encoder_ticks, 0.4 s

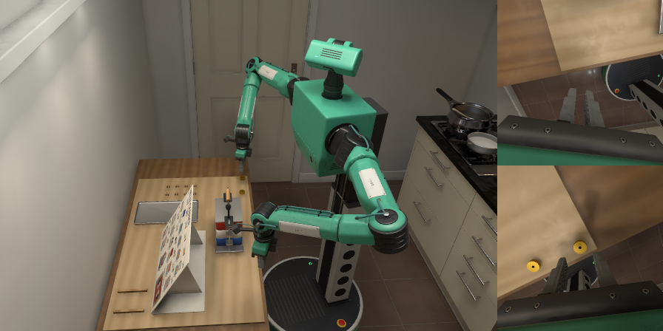R joints 75 79 -123 132 -128 59 -86, 303 -368 92, -1 0 -100, -50 -87 0, 42. L joints 105 77 -121 123 83 -74 12, 439 396 242, 0 0 -100, -55 -83 0, 14. Torso joints 827. Base. Camera 760 1292 1308, -23 -79 -57, -96 27 2
2904,2952,645,3549,589,2717,1072,42,3237,2929,673,3448,2995,1204,2186,14,827,0,0,2048

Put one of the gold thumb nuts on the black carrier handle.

2881,2930,640,3528,568,2698,1090,42,3237,2929,673,3448,2995,1204,2186,14,827,0,0,2048
